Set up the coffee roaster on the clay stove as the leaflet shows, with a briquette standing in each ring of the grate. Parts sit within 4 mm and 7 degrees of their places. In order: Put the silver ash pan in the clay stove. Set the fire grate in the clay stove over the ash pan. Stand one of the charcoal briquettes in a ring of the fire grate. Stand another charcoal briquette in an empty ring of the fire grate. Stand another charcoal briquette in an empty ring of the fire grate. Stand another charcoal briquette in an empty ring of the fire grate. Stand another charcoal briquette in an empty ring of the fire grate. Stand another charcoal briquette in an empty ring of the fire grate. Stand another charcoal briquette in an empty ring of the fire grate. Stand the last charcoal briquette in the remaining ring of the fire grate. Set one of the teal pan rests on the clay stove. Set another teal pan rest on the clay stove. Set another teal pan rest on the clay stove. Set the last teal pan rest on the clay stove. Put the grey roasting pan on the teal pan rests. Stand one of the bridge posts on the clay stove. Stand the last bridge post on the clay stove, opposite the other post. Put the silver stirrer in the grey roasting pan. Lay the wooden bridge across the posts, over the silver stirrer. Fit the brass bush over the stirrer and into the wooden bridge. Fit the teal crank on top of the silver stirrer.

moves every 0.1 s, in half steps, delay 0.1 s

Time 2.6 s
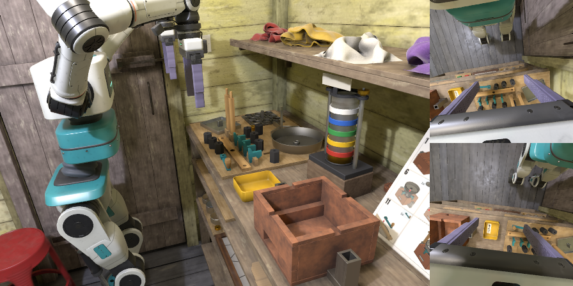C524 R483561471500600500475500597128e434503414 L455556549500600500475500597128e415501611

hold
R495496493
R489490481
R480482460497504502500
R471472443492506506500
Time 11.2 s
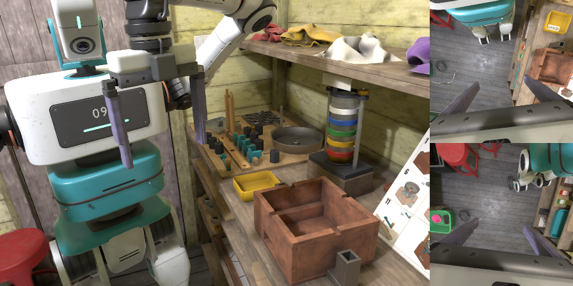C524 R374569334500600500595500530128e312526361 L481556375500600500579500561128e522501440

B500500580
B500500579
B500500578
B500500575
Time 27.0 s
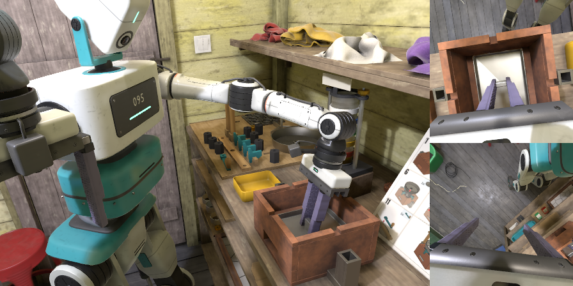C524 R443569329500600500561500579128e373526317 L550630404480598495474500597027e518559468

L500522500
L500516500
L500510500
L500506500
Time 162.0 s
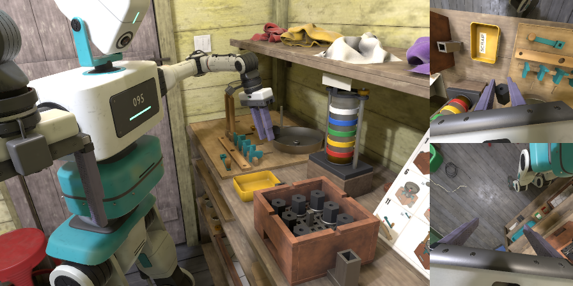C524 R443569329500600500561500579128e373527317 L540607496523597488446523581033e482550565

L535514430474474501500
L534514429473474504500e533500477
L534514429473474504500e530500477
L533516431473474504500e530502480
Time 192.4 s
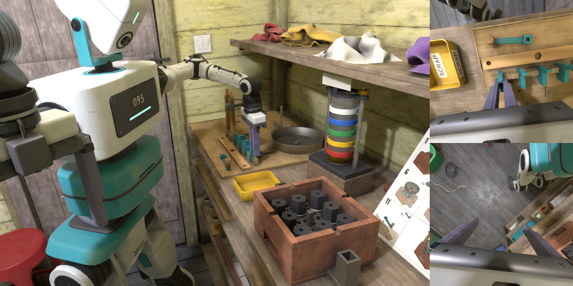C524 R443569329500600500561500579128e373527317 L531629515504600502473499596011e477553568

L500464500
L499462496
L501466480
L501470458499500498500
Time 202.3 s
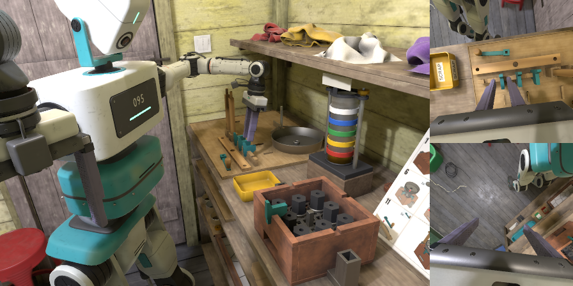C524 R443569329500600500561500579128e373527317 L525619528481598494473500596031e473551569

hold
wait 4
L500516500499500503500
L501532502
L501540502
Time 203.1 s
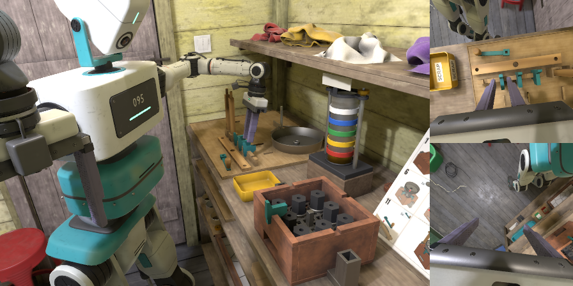C524 R443569329500600500561500579128e373527317 L525621528479598494473500596031e473551569

L500538500
L500530500
L500520500
L500512500
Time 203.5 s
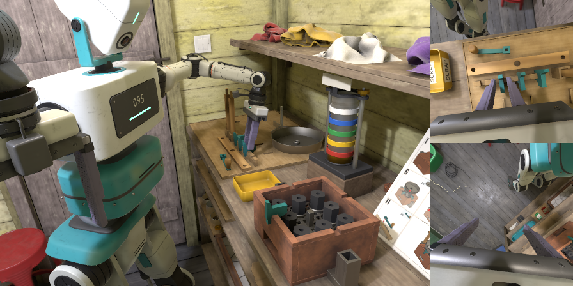C524 R443569329500600500561500579128e373527317 L525629529479598494473500596031e474552568

L502506499
hold
hold
L500500500500502500469
hold
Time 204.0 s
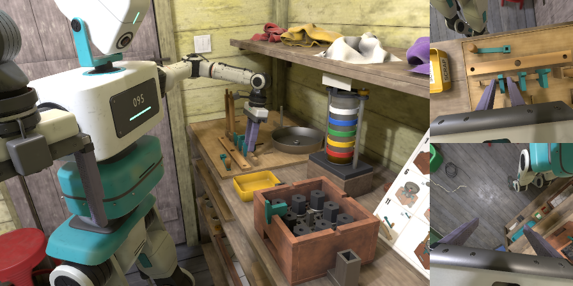C524 R443569329500600500561500579128e373527317 L525630528480598494473500596031e474552568

L500500500500500500500
hold
hold
hold
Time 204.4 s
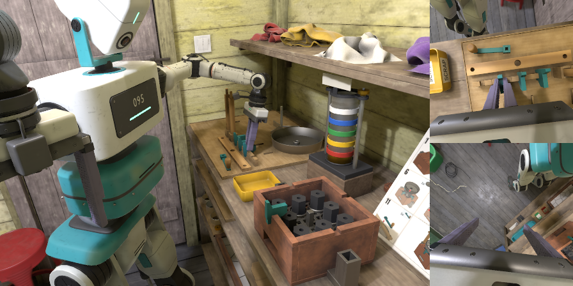C524 R443569329500600500561500579128e373527317 L525630528479598494474500596011e475552568

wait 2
L498486501
L500472500
L502462499
L498460494500498500500
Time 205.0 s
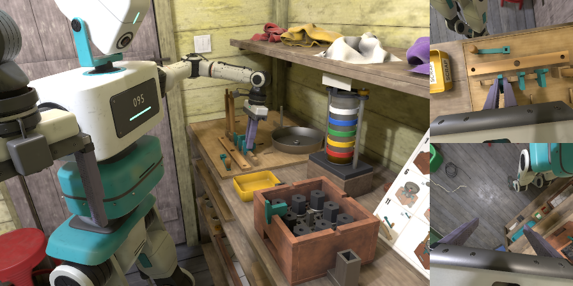C524 R443569329500600500561500579128e373527317 L525627529480598494474500596011e474551569

L493462476500492500500
L490466454500484500500
L491466426500478500500
L492466406498472501500
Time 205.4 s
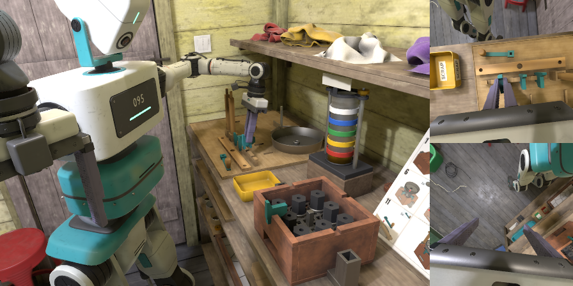C524 R443569329500600500561500579128e373527317 L524619523480598493468500595011e474551568

L497466396498470501500
Re500500500 L502468392498468501500e557494471
L507468393500470500500
L514468393500470500500
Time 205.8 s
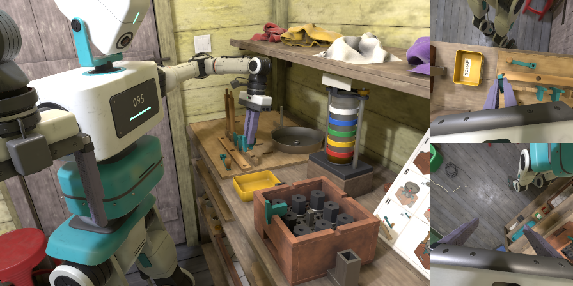C524 R443569329500600500561500579128e373527317 L524611499482598489445500584011e488550561

L519470393498470501500
L523470395497472499500
L527470397499472498500
L531470396500472500500
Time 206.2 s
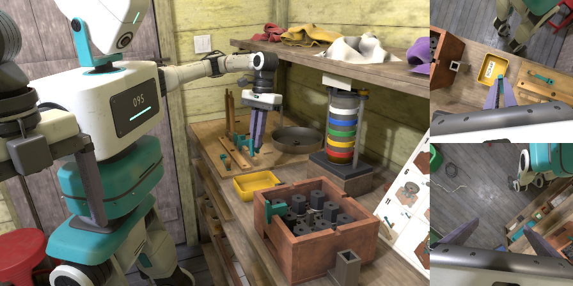C524 R443569329500600500561500579128e373527317 L528604476485598485429500570011e504549548

L537472398500472500500
L538474399499474498500
L541474400501474497500e546480418
L542474401499474498500e540472412
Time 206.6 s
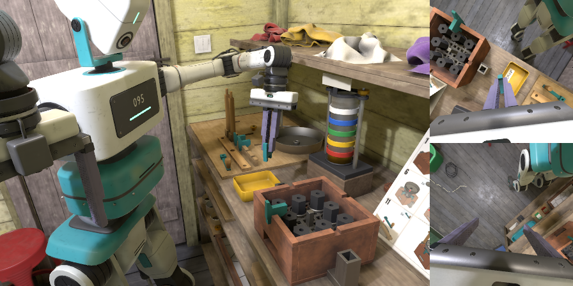C524 R443569329500600500561500579128e373527317 L536598453488598483416499555011e516546530

L543478400499474498500
L546478401499474498500
L546480401499472498500
L546482401499470498500
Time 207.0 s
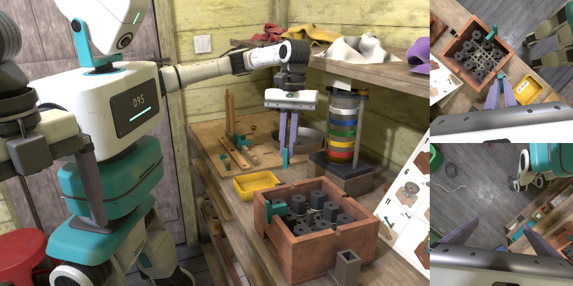C524 R443569329500600500561500579128e373527317 L545593431491598482407499537011e522541509

L543486400501470497500
L541490397499468498500
L538496396498466497500
L532502398498464497500
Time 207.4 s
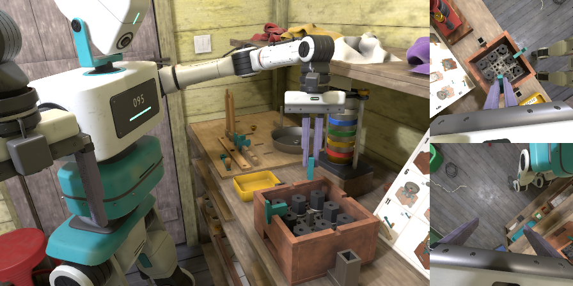C524 R443569329500600500561500579128e373527317 L553591412495598481401498517011e523539491

L521510403498462497500
L511518410499462498500e469500405
L503528426499466498500e471504425
L497534442498472497500
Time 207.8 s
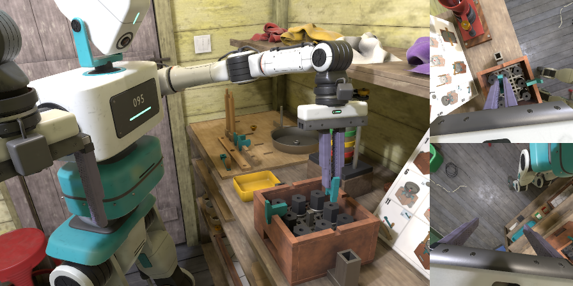C524 R443569329500600500561500579128e373527317 L558593389502598480401499486011e516539463

L495534465498482497500
L496528481497490499500
L497520492
L499512498500498500500
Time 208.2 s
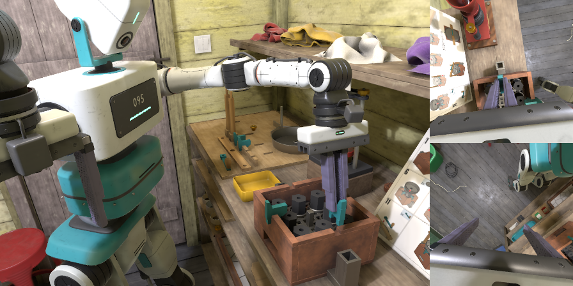C524 R443569329500600500561500579128e373527317 L556600381505598479403500474011e515542460

hold
hold
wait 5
L500502500
L502506499
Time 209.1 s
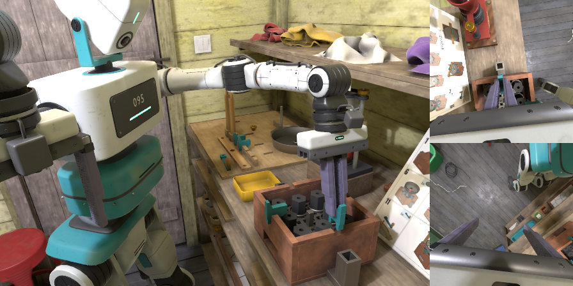C524 R443569329500600500561500579128e373527317 L556601381506598479404500473011e515542460

L502508499
L502508499
L500508500
L500510500
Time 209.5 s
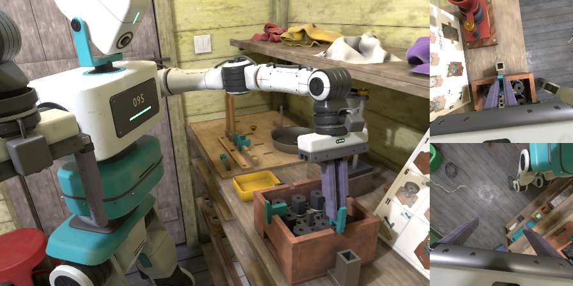C524 R443569329500600500561500579128e373527317 L557603381506598479404500473011e515543460

L500510500
L500510500
L500508500
L501510502
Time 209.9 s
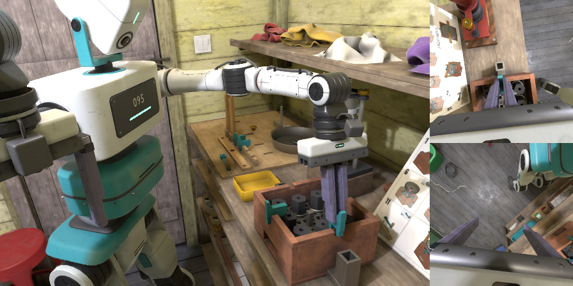C524 R443569329500600500561500579128e373527317 L557605381506598479404500474011e515545460

L501510502
L500510500
L500510500
L500510500
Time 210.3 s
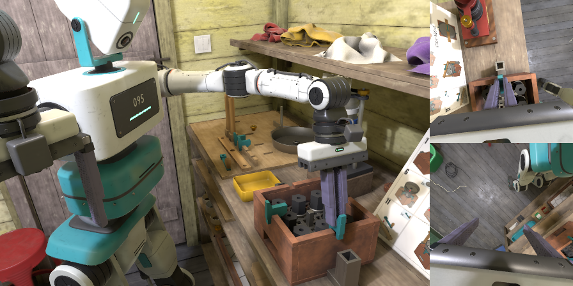C524 R443569329500600500561500579128e373527317 L557608381506598479404500473011e515546460

L500510500
L499510498
L500506500
L500502500
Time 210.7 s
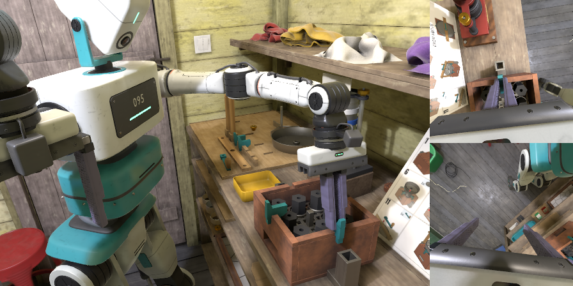C524 R443569329500600500561500579128e373527317 L557610381506598479404500473011e515547460

L500502500501502502500
hold
L500502500500500500500
hold
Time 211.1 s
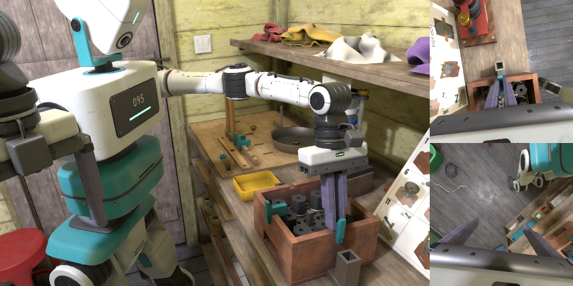C524 R443569329500600500561500579128e373527317 L557610381505598480403500474011e515547460

hold
L500502500500500500510
L500502500500500500506
hold
hold
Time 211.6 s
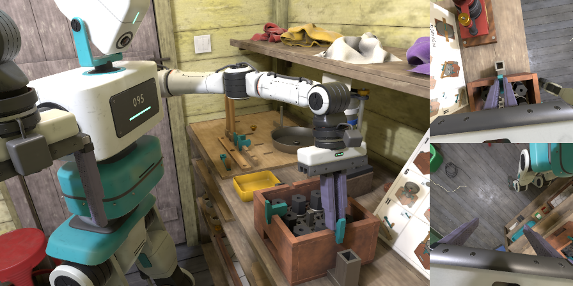C524 R443569329500600500561500579128e373527317 L557610381506598479403500474017e515547460

L500492500
L500474500
L501454502500502500514
L501442504
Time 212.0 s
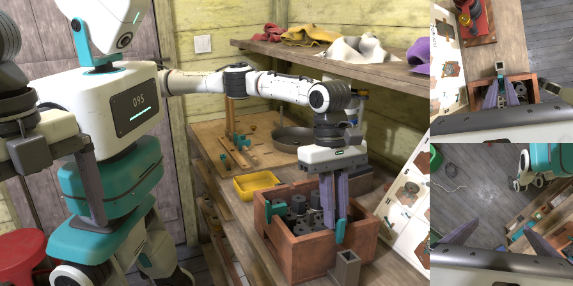C524 R443569329500600500561500579128e373527317 L557606381505598479403500474017e515545460

L500444524503508498500e506466520
L501450555504518495500e523464562
L501462584504526492500
L498478603505530489500
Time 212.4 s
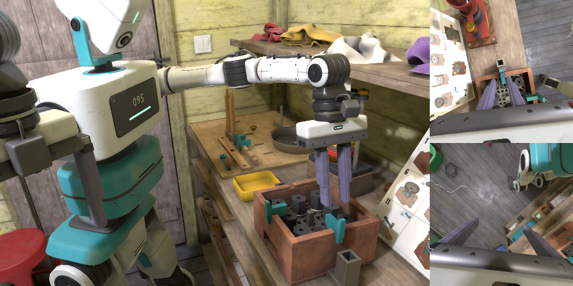C524 R443569329500600500561500579128e373527317 L557596387506598480402502481031e517539466

L493492611507532488500
L493502614508530490500
L490508613507528493500e506500612
L487514613507528493500e496500612
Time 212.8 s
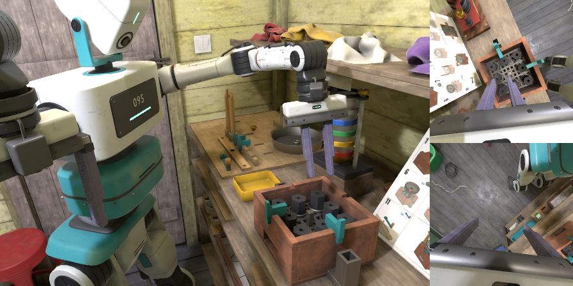C524 R443569329500600500561500579128e373527317 L556593410511598483401512504031e523538492

L485518612509526492500
L483520611509526492500
L481520610508526494500
L480522608508524494500
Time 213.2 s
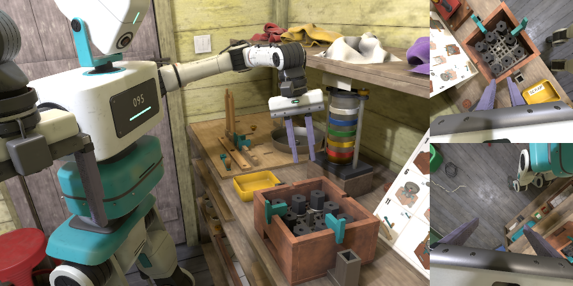C524 R443569329500600500561500579128e373527317 L553596434515598485405518524031e521539516

L478522610510524493500
L477522608510524493500e452512593
L477522608510524493500e444508589
L474522607512524492500
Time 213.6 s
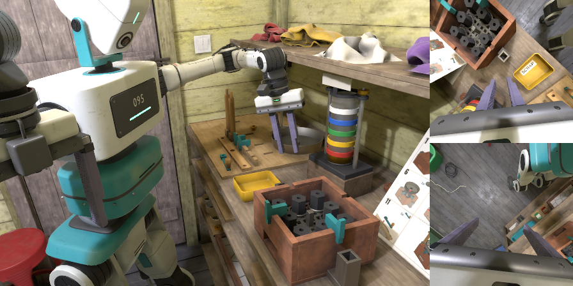C524 R443569329500600500561500579128e373527317 L548601461518598488413522544031e509543542

L474522607512524492500
L471522607513524494500
L471522607513522494500
L471520607513522494500
